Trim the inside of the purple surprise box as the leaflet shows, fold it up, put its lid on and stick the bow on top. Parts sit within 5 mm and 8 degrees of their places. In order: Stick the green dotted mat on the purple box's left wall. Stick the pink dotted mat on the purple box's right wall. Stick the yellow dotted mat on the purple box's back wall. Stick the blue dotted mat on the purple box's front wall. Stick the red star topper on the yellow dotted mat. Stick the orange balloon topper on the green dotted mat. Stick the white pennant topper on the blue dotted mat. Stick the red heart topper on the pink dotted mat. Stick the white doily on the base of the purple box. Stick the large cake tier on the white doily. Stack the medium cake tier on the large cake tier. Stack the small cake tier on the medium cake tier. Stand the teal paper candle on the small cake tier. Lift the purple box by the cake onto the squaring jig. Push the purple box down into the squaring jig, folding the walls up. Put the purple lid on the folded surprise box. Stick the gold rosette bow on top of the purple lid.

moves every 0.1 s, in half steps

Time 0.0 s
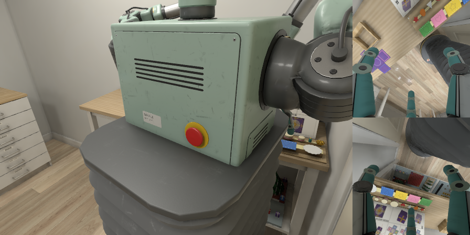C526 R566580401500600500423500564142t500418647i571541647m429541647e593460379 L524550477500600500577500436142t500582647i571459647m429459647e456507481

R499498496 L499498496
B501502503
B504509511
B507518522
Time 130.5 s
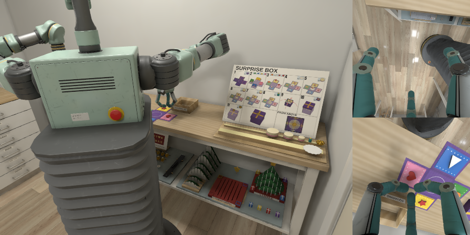C526 R483613519502600499419502559013t500486632i513507633m487507633e545532497 L359570513500600500600500510142t500582647i571459647m429459647e307527467

hold
Rt500497503i502501502m498501502
Rt500485511i515508511m485508511
Rt500462517i534520517m466520517
Rt500450512i545526512m455526512
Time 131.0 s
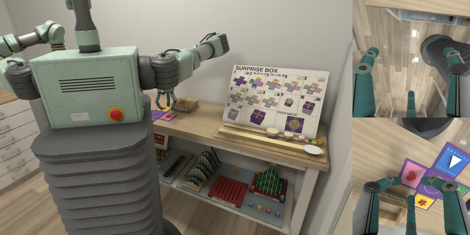C526 R483613519502600499419502559066t500459648i535520648m465520648e545532497 L359570513500600500600500510142t500582647i571459647m429459647e307527467

Rt500457505i539522504m461523504
Rt500470498i524514498m476514498
Rt500483496i512507497m488507497
Rt500492497i507504497m493504497
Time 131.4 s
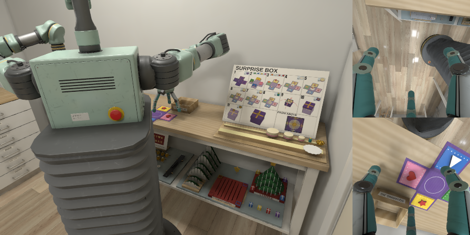C526 R483613519502600499419502559141t500420647i567539648m433539648e545532497 L359570513500600500600500510142t500582647i571459647m429459647e307527467

Ri505503498
Rm497502499
hold
R503496496t500508500i494497500m506497500
R511492491t500513500i489494500m511494500
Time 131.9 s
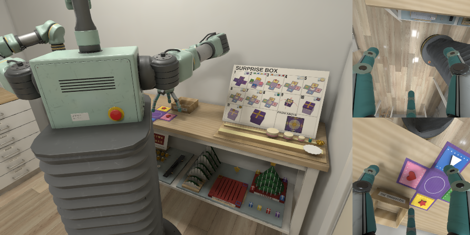C526 R483613519502600499419502559142t500420647i569540647m431540647e545532497 L359570513500600500600500510142t500582647i571459647m429459647e307527467

R524486483500502500500t500512500i490494500m510494500
R544482468500506500500t500508500i491494500m510494500
R565482455500510500500t500505500i490494500m510494500
R585488441500512500500t500504500i490494500m510494500
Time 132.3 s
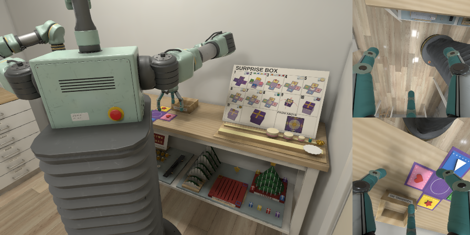C526 R490611514502600499421502561113t500434647i556532647m445532647e552531490 L359571513500600500600500510142t500582647i571459647m429459647e307527467

R598494433500512500500t500505500i490494500m510494500
R604498430500514500500t500507500i490494500m510494500
R604498430500514500500t500508500i490494500m510494500
R604498430500514500500t500509500i490494500m510494500
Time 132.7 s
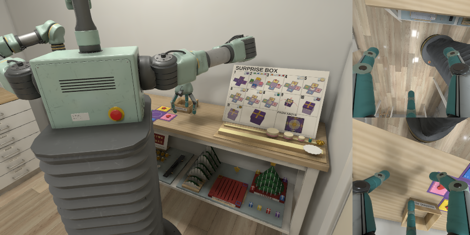C526 R509610501501600499427502568089t500442647i543525647m457525647e569535469 L359570512500600500600500510142t500582647i571459647m429459647e307527467

R602498430500514500500t500509500i491495500m504498500
R602498428500514500500t500509500i495498500m504498500
R602498428500514498500t500509500i497498500m504498500
R602498428500514498500t500501500i497499500m503498500e523556350
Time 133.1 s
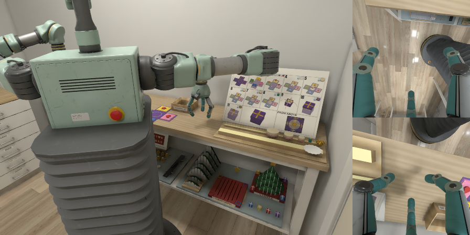C526 R528610488501600500433501574071t500453647i536521647m463521647e579543440 L359570513500600500600500510142t500582647i571459647m429459647e307527467

R602498430500514498500t500503499i493496498m507496498e509562352
R602498430500514500500t500505500i499500500m501499500
R602498430500514500500t500505500i502501500
R602498430500514498500t500501500i502501501m499500501
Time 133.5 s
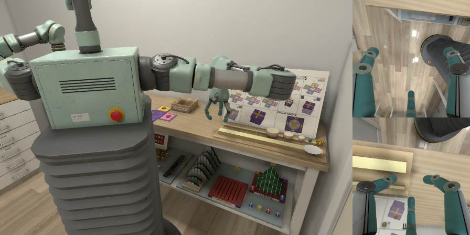C526 R548610475500600500440500580063t500458647i533519646m466519646e579554412 L359570512500600500600500510142t500582647i571459647m429459647e308527467

R602498430500514498500t500502500i502501500m499501500e472534391
R602496430500514498500e467536403
R602498430500514500500
R602498428500514500500
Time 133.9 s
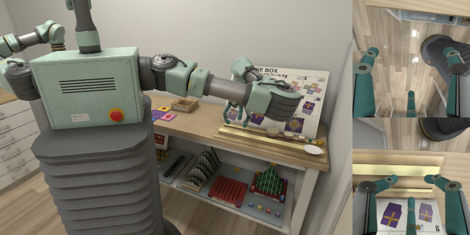C526 R565610464500600500447500585064t500460647i535520647m466520646e572561392 L359570513500600500600500510142t500582647i571459647m429459647e308527468

R602498428500514500500e470518439
R602496428500514498500e471522451
R602496430500514498500e478520467
R602498430500514498500e483516476
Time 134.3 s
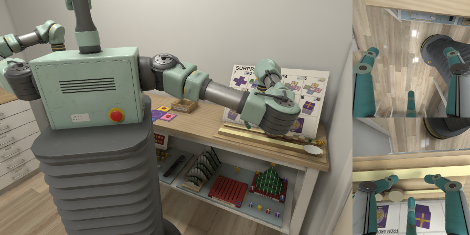C526 R586610449500600501456499590064t500460647i535520646m465520646e566564382 L359570513500600500600500510142t500582647i571459647m429459647e308527468

R602498430500514498500e488516487
R602498430500514500500
R602496430502514500500
R602498430500514498500e504512514
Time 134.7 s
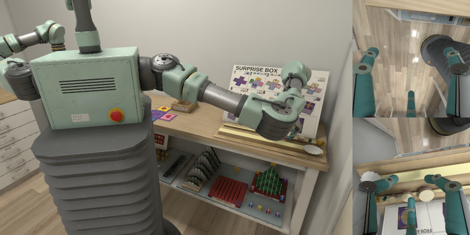C526 R606610436499600501464499593064t500460647i535520646m465520646e565567380 L359570513500600500600500510142t500582647i571459647m429459647e308527468

R598498433500514498500e509514525
R589502440500512498500
R574506450500510498500
R552510465
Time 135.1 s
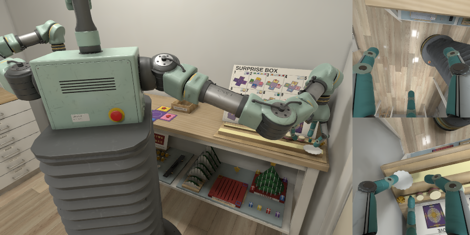C526 R623612424499600501472498596064t500460647i535520646m465520646e567569385 L359570513500600500600500510142t500582647i571459647m429459647e308527468

R531508478500504498500
hold
hold
hold
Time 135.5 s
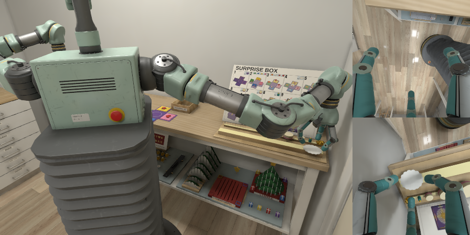C526 R627613421499600501473498596064t500460647i535520646m465520646e567570387 L359570513500600500600500510142t500582647i571459647m429459647e308527468

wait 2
R500498498
hold
R500502500
R498506500
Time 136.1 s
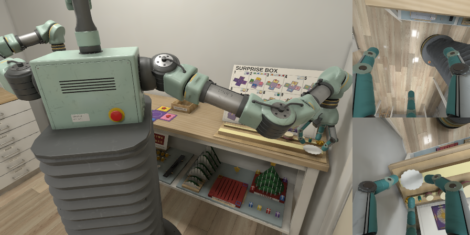C526 R627613421499600501473499596064t500460647i535520646m465520646e567570387 L359570513500600500600500510142t500582647i571459647m429459647e308527468

R498512500
R498518500500500498500
R500520500e495522509
R498518500e495522509
